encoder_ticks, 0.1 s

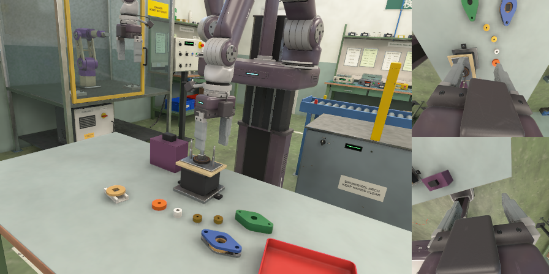R joints 36 4 27 108 -1 40 -36, 325 -383 369, 0 -1 -100, 0 -100 1, 94. L joints -5 37 30 89 0 23 85, 462 154 201, 1 0 -100, 98 -18 1, 70. Torso joints 878. Base. Camera 1004 556 438, -75 -59 -31, -63 77 7
2459,2098,2353,3282,2040,2504,1643,94,1992,2471,2387,3059,2045,2312,3014,70,878,0,0,2048

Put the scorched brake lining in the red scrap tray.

2459,2098,2353,3282,2041,2504,1642,94,1921,2410,2406,3124,2042,2296,3051,70,878,0,0,2048
